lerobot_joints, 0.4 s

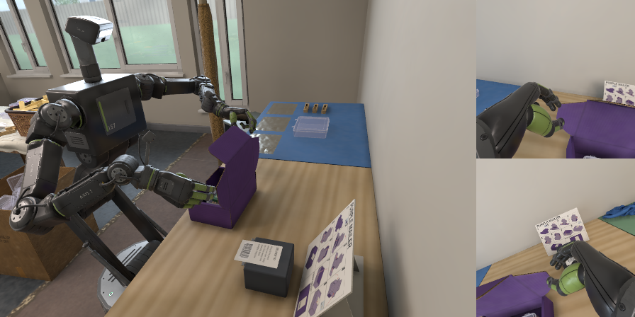R joints 33 46 -22 107 49 -52 78, 586 -209 217, 36 76 -54, 90 -43 -1, 22, tips 15 28 124, 23 65 125, 6 65 126, -10 40 66, -21 39 59. L joints 62 66 -73 124 10 -47 125, 542 191 223, 53 -59 -61, -84 -46 -29, 22, tips 15 -29 124, 23 -65 125, 6 -65 125, -10 -40 66, -21 -39 59. Torso joints 418. Base. Camera 971 -784 658, -39 80 -46, 91 40 -8
{"right_j1.pos": 32.8, "right_j2.pos": 46.1, "right_j3.pos": -22.4, "right_j4.pos": 106.9, "right_j5.pos": 48.9, "right_j6.pos": -52.0, "right_j7.pos": 78.2, "right_grip.pos": 23, "right_thumb_x.pos": 14.8, "right_thumb_y.pos": 28.1, "right_thumb_z.pos": 124.4, "right_index_x.pos": 23.4, "right_index_y.pos": 65.4, "right_index_z.pos": 125.0, "right_middle_x.pos": 6.1, "right_middle_y.pos": 65.1, "right_middle_z.pos": 125.8, "right_ring_x.pos": -9.8, "right_ring_y.pos": 40.4, "right_ring_z.pos": 66.4, "right_little_x.pos": -21.5, "right_little_y.pos": 38.8, "right_little_z.pos": 59.2, "left_j1.pos": 62.1, "left_j2.pos": 66.3, "left_j3.pos": -73.3, "left_j4.pos": 124.5, "left_j5.pos": 10.1, "left_j6.pos": -47.3, "left_j7.pos": 124.9, "left_grip.pos": 22, "left_thumb_x.pos": 14.8, "left_thumb_y.pos": -28.7, "left_thumb_z.pos": 124.2, "left_index_x.pos": 23.4, "left_index_y.pos": -65.3, "left_index_z.pos": 125.4, "left_middle_x.pos": 6.2, "left_middle_y.pos": -65.2, "left_middle_z.pos": 125.2, "left_ring_x.pos": -9.6, "left_ring_y.pos": -40.1, "left_ring_z.pos": 66.4, "left_little_x.pos": -21.2, "left_little_y.pos": -39.0, "left_little_z.pos": 59.4, "t1.pos": 418.1, "forward.pos": 0.0, "left.pos": 0.0, "turn_left.pos": 0.0}

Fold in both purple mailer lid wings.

{"right_j1.pos": 32.8, "right_j2.pos": 46.1, "right_j3.pos": -22.4, "right_j4.pos": 106.9, "right_j5.pos": 48.9, "right_j6.pos": -52.0, "right_j7.pos": 78.2, "right_grip.pos": 23, "right_thumb_x.pos": 14.6, "right_thumb_y.pos": 28.7, "right_thumb_z.pos": 123.8, "right_index_x.pos": 23.6, "right_index_y.pos": 66.1, "right_index_z.pos": 125.8, "right_middle_x.pos": 6.1, "right_middle_y.pos": 65.0, "right_middle_z.pos": 125.8, "right_ring_x.pos": -9.8, "right_ring_y.pos": 40.4, "right_ring_z.pos": 66.6, "right_little_x.pos": -21.2, "right_little_y.pos": 38.8, "right_little_z.pos": 59.3, "left_j1.pos": 68.2, "left_j2.pos": 64.9, "left_j3.pos": -76.1, "left_j4.pos": 109.8, "left_j5.pos": 36.2, "left_j6.pos": -32.1, "left_j7.pos": 115.1, "left_grip.pos": 23, "left_thumb_x.pos": 14.5, "left_thumb_y.pos": -28.5, "left_thumb_z.pos": 124.9, "left_index_x.pos": 23.7, "left_index_y.pos": -65.3, "left_index_z.pos": 125.9, "left_middle_x.pos": 6.7, "left_middle_y.pos": -65.4, "left_middle_z.pos": 125.4, "left_ring_x.pos": -9.7, "left_ring_y.pos": -40.2, "left_ring_z.pos": 66.6, "left_little_x.pos": -20.8, "left_little_y.pos": -39.2, "left_little_z.pos": 59.5, "t1.pos": 418.2, "forward.pos": -0.1, "left.pos": 0.0, "turn_left.pos": 0.0}
